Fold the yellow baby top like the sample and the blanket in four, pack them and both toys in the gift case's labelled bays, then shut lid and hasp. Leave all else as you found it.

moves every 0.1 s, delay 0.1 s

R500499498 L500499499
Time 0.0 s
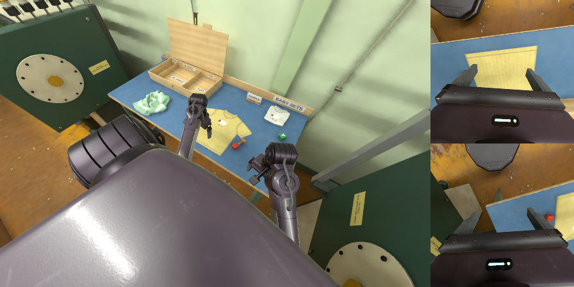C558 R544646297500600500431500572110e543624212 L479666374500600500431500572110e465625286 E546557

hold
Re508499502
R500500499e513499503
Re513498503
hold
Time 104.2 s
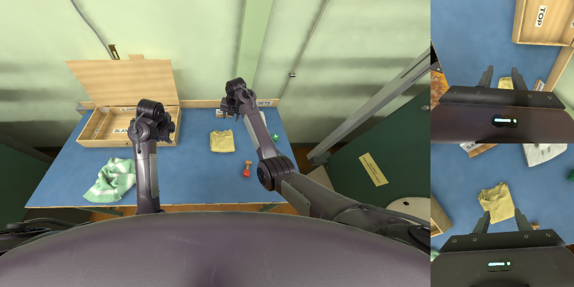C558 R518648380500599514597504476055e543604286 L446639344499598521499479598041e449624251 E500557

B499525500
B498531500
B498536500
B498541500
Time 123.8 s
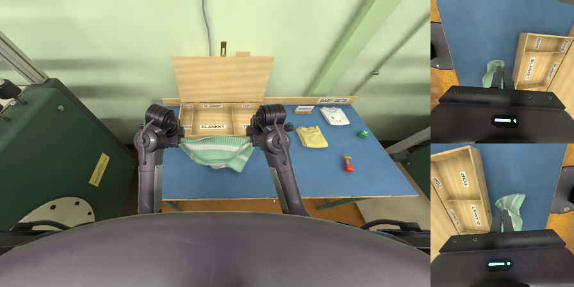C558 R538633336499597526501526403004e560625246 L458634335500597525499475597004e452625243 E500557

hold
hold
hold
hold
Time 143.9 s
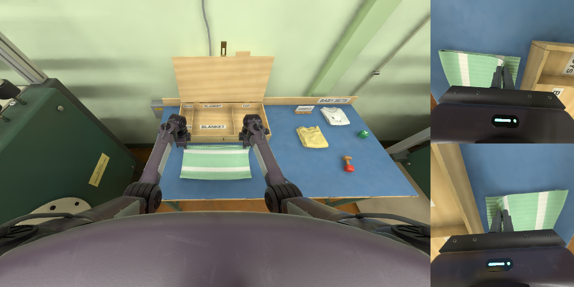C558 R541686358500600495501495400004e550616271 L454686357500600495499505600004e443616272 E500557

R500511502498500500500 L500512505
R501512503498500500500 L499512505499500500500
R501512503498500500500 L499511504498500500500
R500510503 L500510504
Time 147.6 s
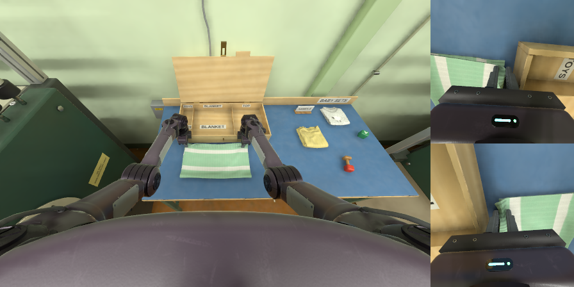C558 R541692366500600499501499400016e550611279 L453692367500600500498500600016e442610280 E500557

R500477495504500500500 L500477495504500500500
R500477494504500500500 L500476495504500500504
R501477495504500500500 L500477496504500500500
R501480496503500500500 L500480497504500500500
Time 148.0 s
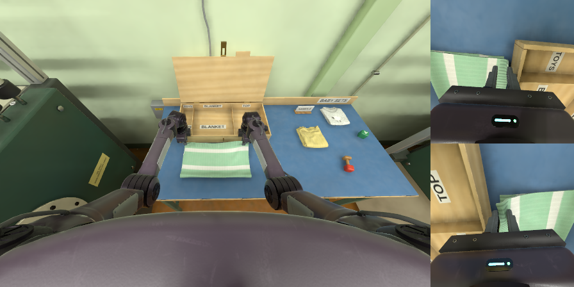C558 R541682366500600505501505400019e551616272 L453682366500600506499494600020e442615273 E500557

R500488498 L500488498
L500496498
R500499499 L500499499
hold
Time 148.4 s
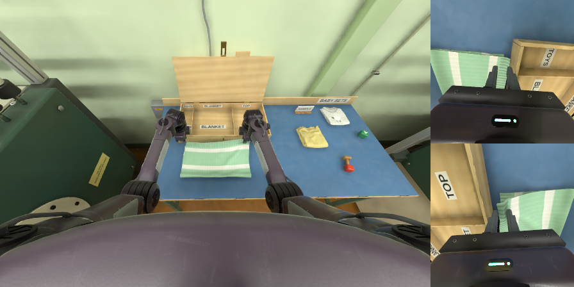C558 R541678365500600507501507400019e551617271 L453678365500600509499491600020e442616271 E500557

R500499498501500500500
hold
hold
hold
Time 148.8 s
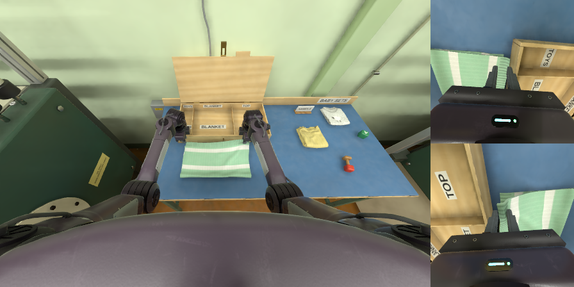C558 R541678365500600508501508400019e551617270 L453678365500600508499492600020e442616271 E500557

L500499499
hold
R500500499499500500500
R500504496498500500500
R500509494498500500500
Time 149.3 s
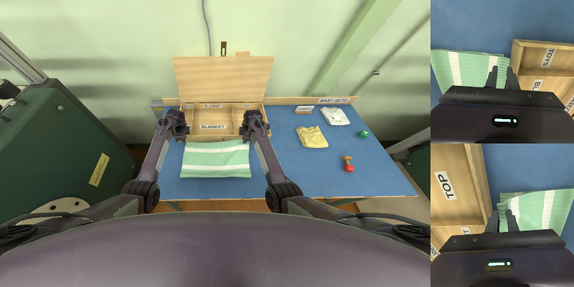C558 R541679364500600506501506400019e551617270 L453678365500600508499492600020e442616271 E500557

R500511493497500500500
R500510494497501500500
R500510494497501500500e495495507
R500510494497500500500
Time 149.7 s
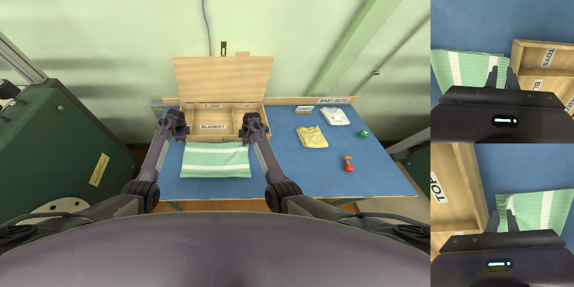C558 R541684362500600502500502400019e550616271 L453678365500600508499492600020e442616271 E500557

R500509497
R500509499
R500510499
R500510499
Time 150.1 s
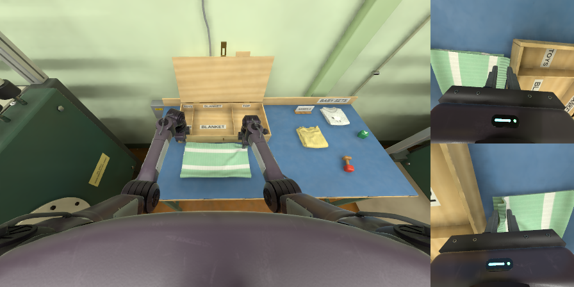C558 R541689362500600500501500400019e549615273 L453678365500600508499492600020e442616271 E500557

R500509500
R500507499500500500511
R501503498
R501500498500500500521
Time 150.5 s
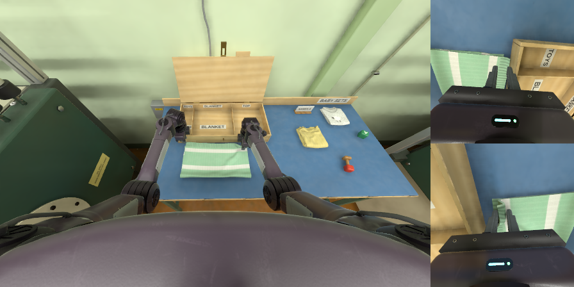C558 R541693362500600500501500400023e549615274 L453678365500600508499492600020e442616271 E500557

R501499497
R500498497500500500513
hold
R500499498
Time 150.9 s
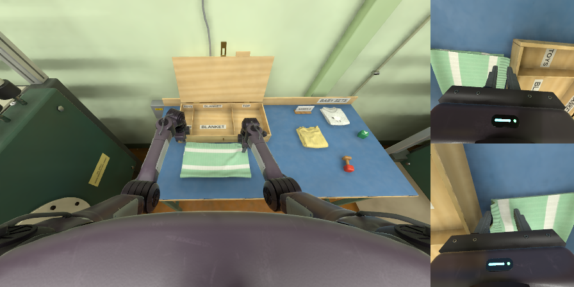C558 R541692361500600500501500400050e549615273 L453678365500600508499492600020e442616271 E500557

R500499497
R500498497
hold
R501496497501500500500
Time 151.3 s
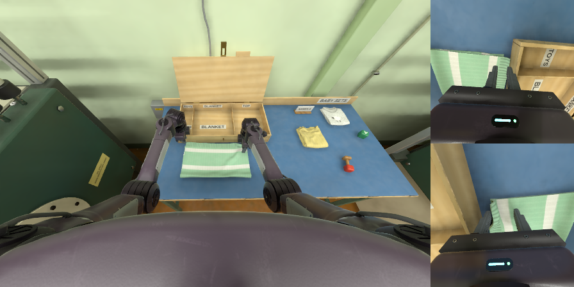C558 R541692361500600500501500400050e549615273 L453678365500600508499492600020e442616271 E500557

R500489495
R500484493502500500500
R500482492
R501483492501500500500
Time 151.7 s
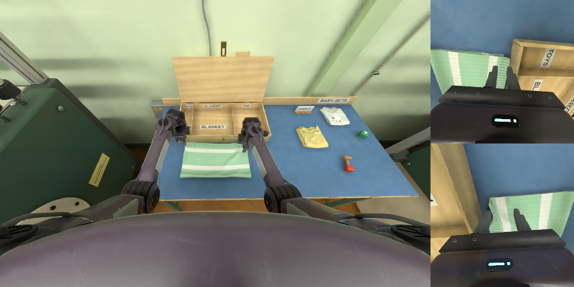C558 R541686359500600502501502400050e550618267 L453678365500600508499492600020e442616271 E500557

R501483493502500500500
R500483493502500500500
R500482493
R500485493501500500500
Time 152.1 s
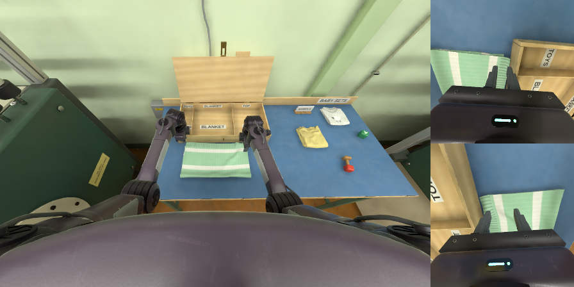C558 R541679356500600505501505400050e551620263 L453678365500600508499492600020e442616271 E500557

R500491496
hold
R500499499
hold
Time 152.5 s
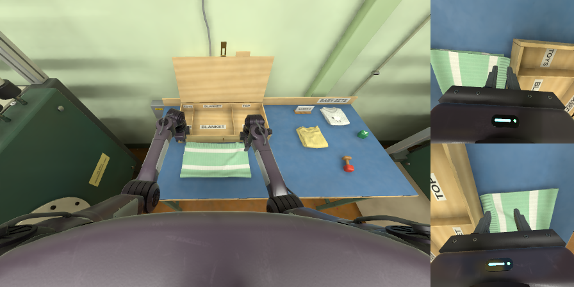C558 R541677355500600505501505400050e551621262 L453678365500600508499492600020e442616272 E500557

R500500499500499500500 L500499498500501500500
R501500500500496500500 L500499497500505501500
R501500501501492500500 L501499496500508501503
R501500501501490499500 L501500496500509501500
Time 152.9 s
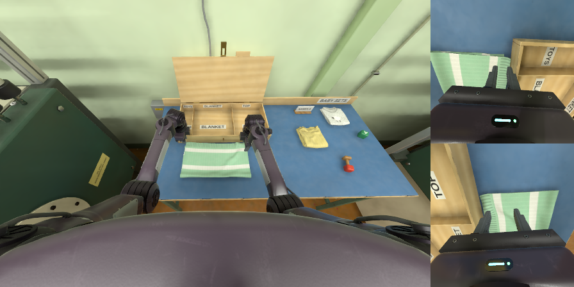C558 R541677356500600506507506400050e552621262 L453678365500600508505492600020e441616271 E500557

R502501501500489499497 L501500496500511501504
R502501502500488499500 L501500497500512501500
R502501503500487499496 L501501497500513501506
R503502504501486499500 L501501497500515501500
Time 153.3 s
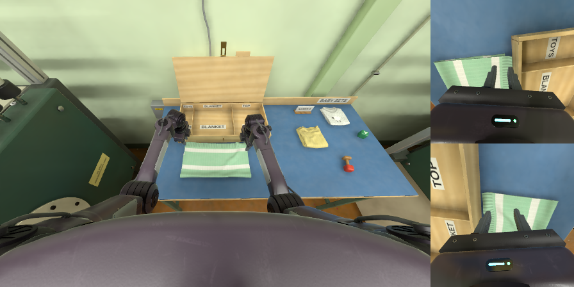C558 R542678357501600506526505403048e552620263 L454679364499600508523492597026e440616271 E500557

R503503504501485499497 L501502498500515501500
R502503504500484499500 L501502498501516501500
R502504505500483499500 L501503499501517501504
R502504506501483499500 L501504500500517501500
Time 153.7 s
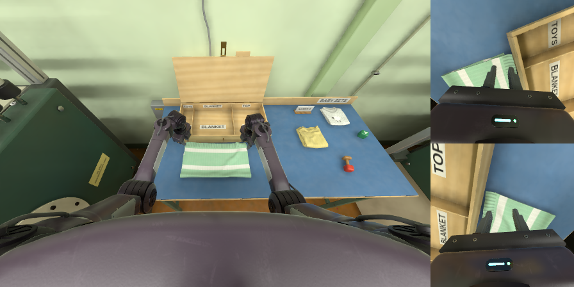C558 R543680359501600506549505413045e553619266 L454680363500600509547492588030e439616272 E500557

R501504506501483499497 L501504501500518502500
R501505506500482499500 L501505501500518502500
R501506506500481499500 L501505501500518501504
R502506506501481499500 L501505502500519501500e498494510
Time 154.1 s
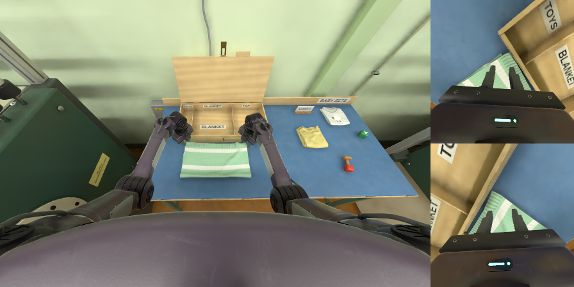C558 R543683363501600507571504430042e555617270 L454683364500600509569494572034e436613275 E500557

R502506506501482499497 L501505502500519501500
R501506506500482499500 L501505503500518502500
R500506506500482499500e501492513 L500506504500517502504
R500506505501483499500e501492511 L500506504501517501500
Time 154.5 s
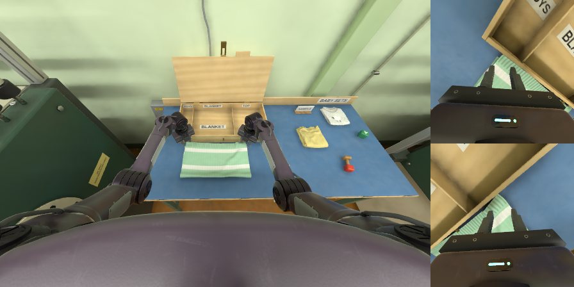C558 R544686366500600507588503452039e557615274 L455686366499600508587496550038e435610279 E500557

R500505505501483499500e503491512 L500505503501517501500
R501505504501484499500 L500505503500516501500
R501505504500485499500 L501505503500515501500
R501505503500486499500 L501504503500514501500
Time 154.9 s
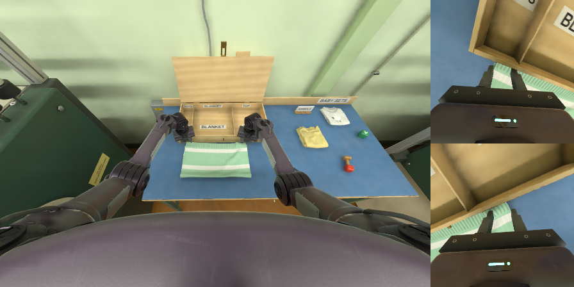C558 R544689368500600508597502475039e558612278 L455689369500600509596498527038e434607284 E500557

R500504503501487499500 L500504502500513501500
R500504502501488499500 L500503502500512501500
R500502502500489499500 L500503501500511501500
R500502501500491500500 L501502501501510501500
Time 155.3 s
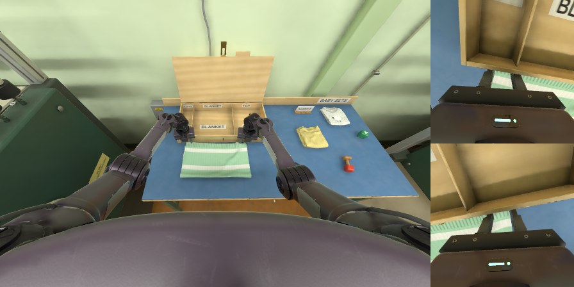C558 R544691370500600508600500494039e559609282 L455691370500600509600499508038e435603287 E500557

R500502500500492500500 L501502500501508501500
L500500500500504500500
hold
R500498499
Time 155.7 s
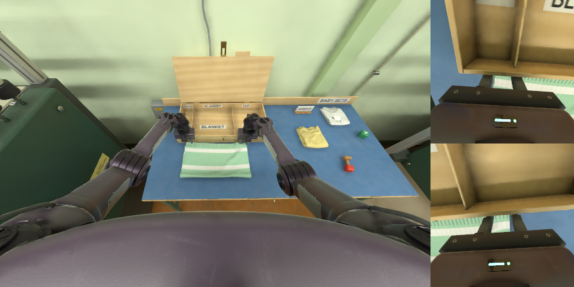C558 R544692370500600508600500501039e560608283 L455692371500600509600500501038e435601289 E500557

hold
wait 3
L500498496
R499498497 L500497496
hold
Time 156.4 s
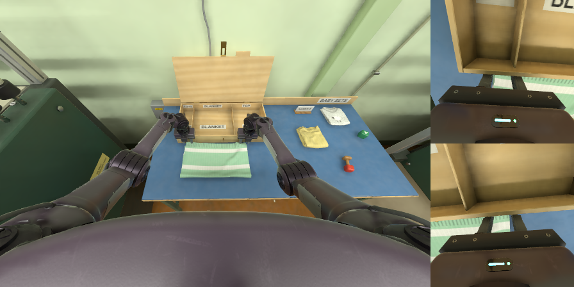C558 R543692370500600508600500501039e560608283 L455692370500600509600500501038e435602288 E500557

hold
hold
R500501499 L500501499
R500503500501500500500 L500503499
R500504500 L500504499
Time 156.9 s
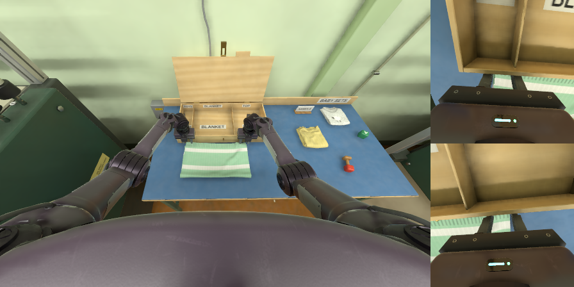C558 R543692371500600508600500501039e559607283 L455692371500600509600500501038e435601289 E500557

R500504499 L500504499
R499504499 L500504499
R500503498 L500503499
R500501499
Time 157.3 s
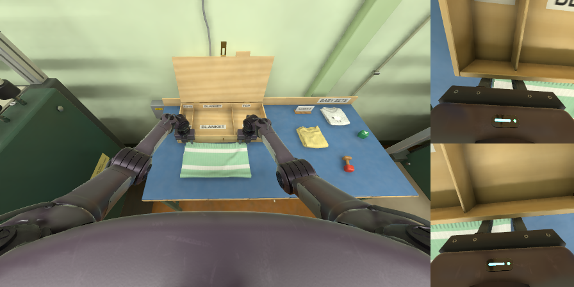C558 R543695371500600509600500501039e559606285 L455695371500600509600500501038e437600290 E500557

hold
hold
hold
R500499497
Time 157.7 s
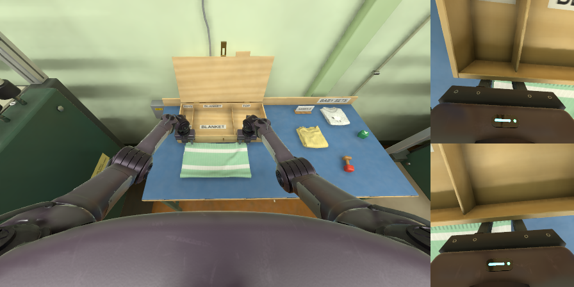C558 R543695371500600509600500501039e559606285 L455695371500600508600500501038e437600290 E500557

R500501497 L501501499
R500504498 L501504499501500500500
R500505498500500500497 L500504500
R500504497 L500504500
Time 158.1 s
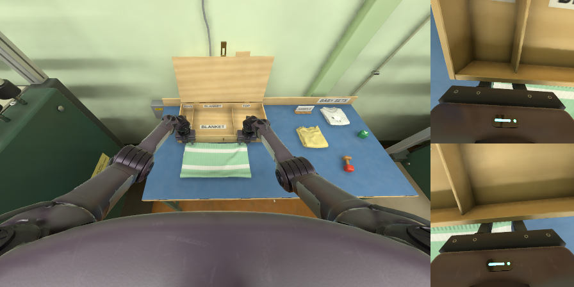C558 R543697371500600509600500501039e558605286 L455697372500600509600500501038e439599292 E500557

L500503499
R500501497500500500496
L499501497
R500501498500500500503
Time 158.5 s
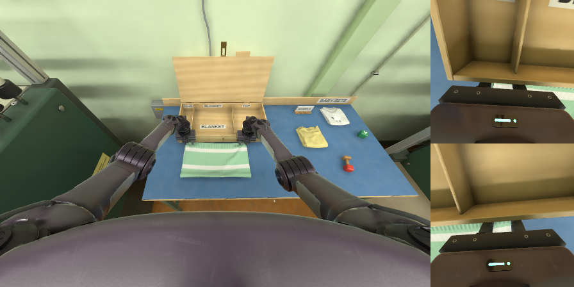C558 R543697372499600509600500501035e558605287 L455697372500600509600500501038e440598293 E500557

hold
hold
hold
R500501498500500499495 L500501498500500501495
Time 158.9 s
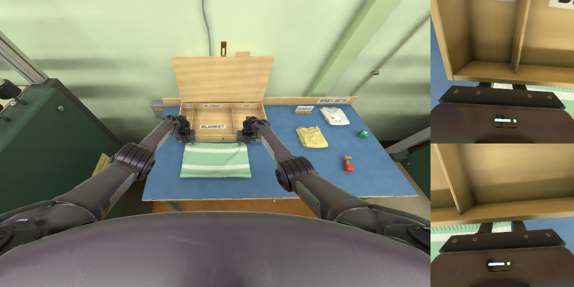C558 R543697372499600509600501501038e558605286 L455697372500600509600500501038e439598293 E500557

hold
hold
L500501497501500500500
L498500497
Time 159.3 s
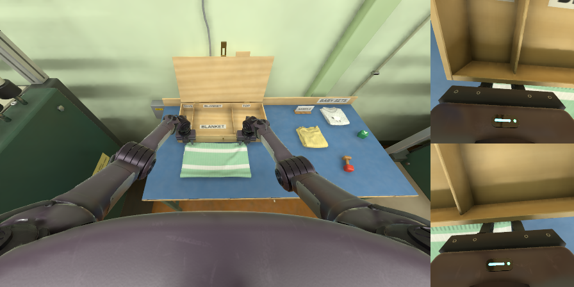C558 R543697372500600509600500501033e558605286 L456697372500600509600500501033e440598293 E500557

hold
R500501497500500500495 L499501497500500501495
L500501497
R499501497500500500496 L501502497500500500496
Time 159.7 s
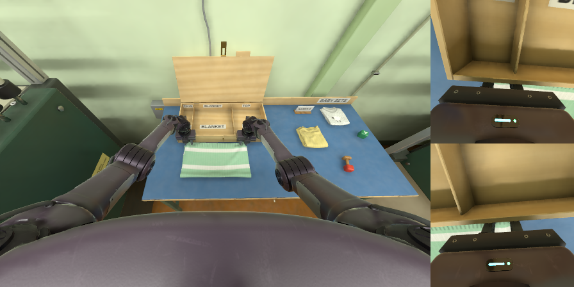C558 R543697372499600509600500501028e558605286 L456697372500600509600500501028e439598292 E500557

R498502497 L502502497
R498502497500500499495 L501501497500500500495
L501501497
R498502497500500500495 L501501497500500501495
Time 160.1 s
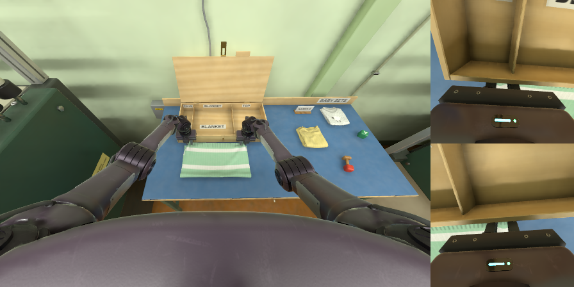C558 R542697372500600510600500501019e558605286 L456697372500600509600500501019e440598293 E500557

R498501497
R498501497499500500496 L501501497501500500495
hold
R498501497500500499497 L500501497500500500496
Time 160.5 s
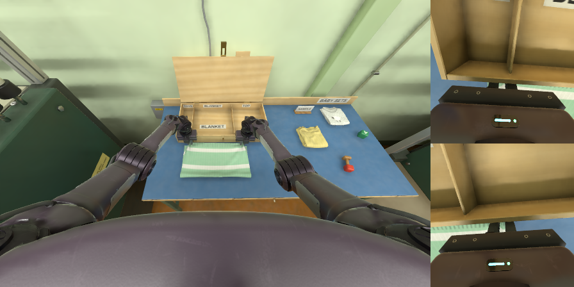C558 R541697372499600509600500501011e557605287 L457697372500600510600500501011e440598292 E500557

R498501497 L501501497
R498501498 L501501497
R498502498 L502501497
R498502497
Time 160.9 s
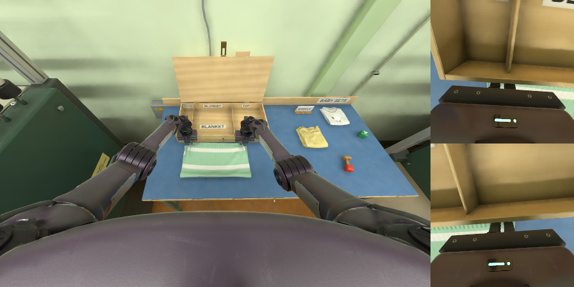C558 R541697372500600509600500501007e557605287 L458697372500600509600500501007e441598293 E500557

R498501497 L502502497
R497501497
L502501497
R499502498 L501501497
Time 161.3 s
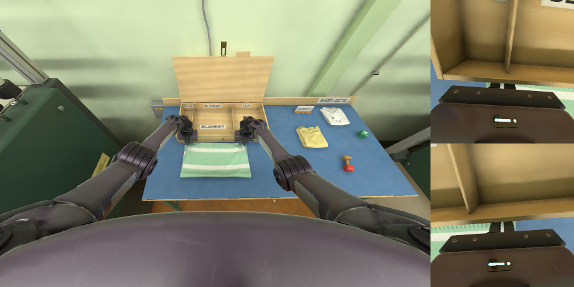C558 R540697372500600509600500501007e556605287 L459697372500600509600500501007e442598293 E500557

hold
hold
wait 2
Le502505496
Le502511491
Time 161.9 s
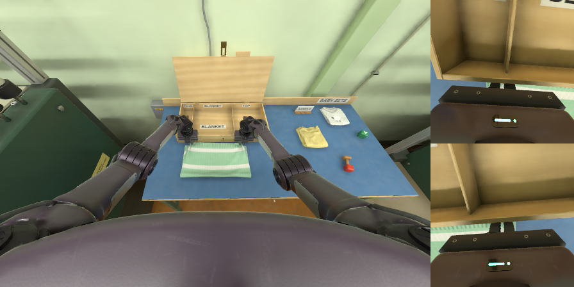C558 R540697372500600509600500501007e556605287 L459697372500600509600500501007e441599292 E500557

Le503512489
Le506511490
hold
Re497501500 Le505503498
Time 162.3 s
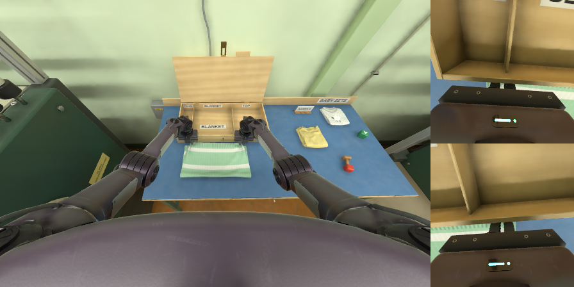C558 R540697372500600509600500501007e556605287 L459697372500600509600500501007e442604288 E500557

hold
R500498497e496504496 L500497496
R500488496e500507492 L500488495
R500478495500501501500 L499479493
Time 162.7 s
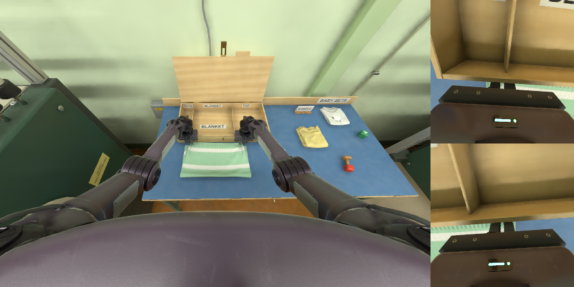C558 R540696371500600509600500501006e556608283 L459696371500600509600500501007e442607284 E500557

R501473495 L498473492
R501474494 L498473492
R500474495 L499475494
R500474494 L499475492
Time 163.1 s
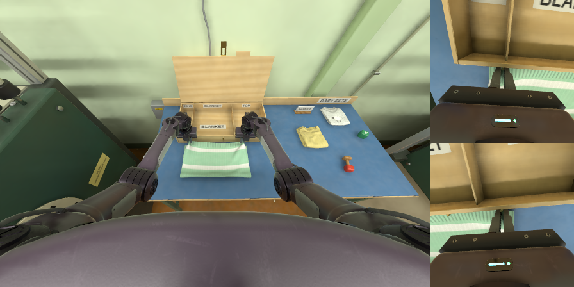C558 R540685370499600509600501501006e558612278 L458685369500600510600500501007e440612278 E500557

R500471488501500500500 L499471486501500500500
R500468481503500500500 L499468481503500500500
R500467477504500500500 L499467478504500500500
R499467477504500500500 L499467477504500500500
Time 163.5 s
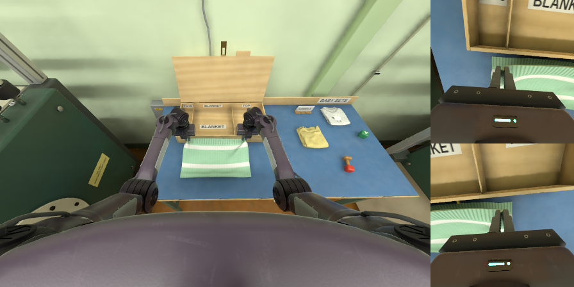C558 R540672363499599512600501500006e556618268 L458672363500599513600500501007e441618267 E500557

R500468479503500500500 L499468478503500500500
R500471478503500500500 L500471478503500500500
R500477473503500500500 L500477474503500500500
R500481469502500500500 L500481469503500500500
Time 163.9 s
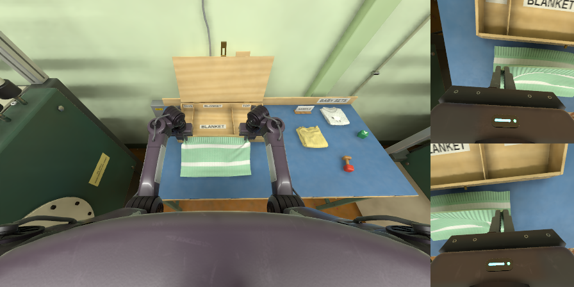C558 R540659354499598518600501501006e549622257 L458659354500598519600500501007e447622257 E500557

R500481467502500500500e488507471 L500481466502500501500e509507470
R499481466503500500500 L500481466502500501500
R499482466503500500500 L500482467503500500500
R500485470502500500500 L500485470
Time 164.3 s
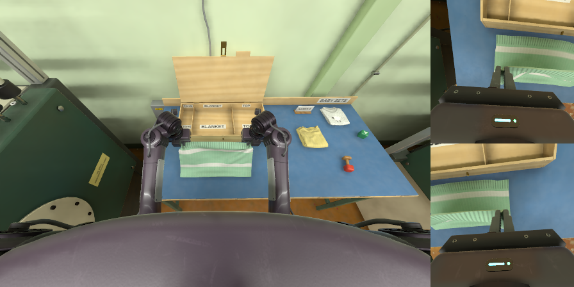C558 R540651340499597523600501500006e544625244 L457651340499597523600500501007e452625243 E500557

R500491475e499502478 L500491475501500500500
R500496479 L500496479
R500498480500500499500 L501498480e499500481
R500497480501500500500 L501497480500500500500e498500481
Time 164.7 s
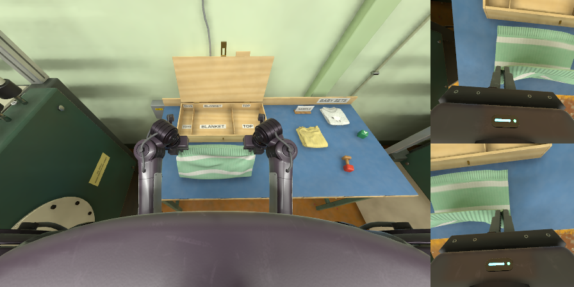C558 R540647330499597524600501500006e543625234 L457647329500597525600500501007e454625233 E500557

R500497479 L500497479501500500500e500499481
R500497479 L499497479
R500497479501500500500e505499480 L500497479
R500499486 L500499486
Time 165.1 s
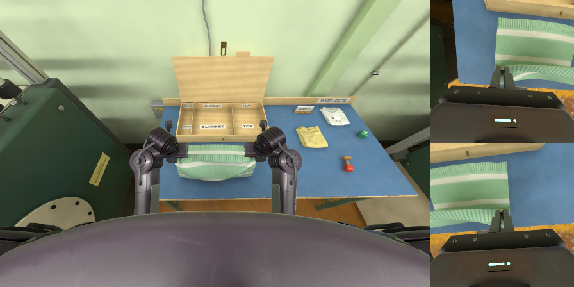C558 R540646321499597525600501500006e543625225 L458646321500597526600500501007e454625224 E500557

R500502502499500500500 L500501502
R500504515 L500504515499500500500
R500505521 L500505521
R500504520499500500500 L500505520499500500500
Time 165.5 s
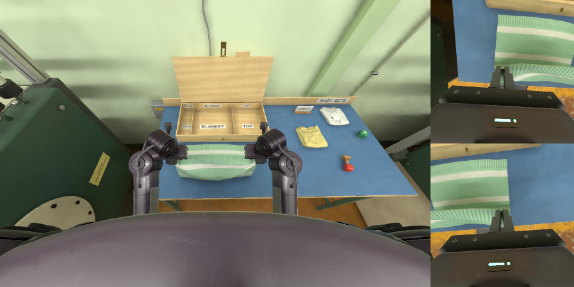C558 R540647324499597525600501500006e544625230 L458647323500597525600500501007e454625230 E500557

R500503518499500500500 L500504518499500500500
R500503517499500500500 L500503517499500500500
R500504517 L500503517
R500506518499500500500 L500506519499500500500
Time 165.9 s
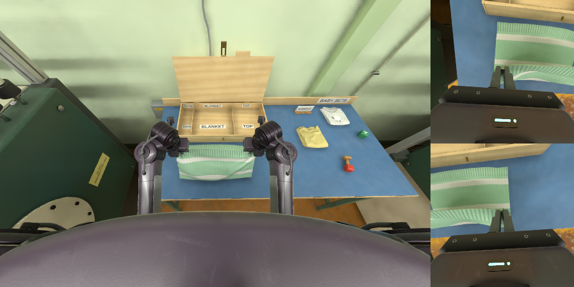C558 R540649332499597523600501500006e545626238 L458649331500597523600500501007e453625238 E500557

R500511520498500500500 L499511520498500500500
R500515522497500500500 L499515521497500500500
R500516522497500500500 L500516522497500500500
R500515521498500500500 L500515522498500500500
